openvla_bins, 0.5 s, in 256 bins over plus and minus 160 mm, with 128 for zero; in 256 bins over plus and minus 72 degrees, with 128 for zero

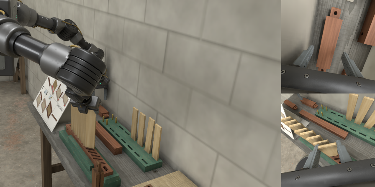R -213 74 1206, 8 42 90, 97 16 -16, 41. L -268 36 1816, -1 98 21, -84 11 -54, 72. Base. Camera 790, 10 -93 -35

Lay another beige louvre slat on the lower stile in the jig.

127 132 131 127 129 128 69 128 128 128 128 128 128 167 128 128 128
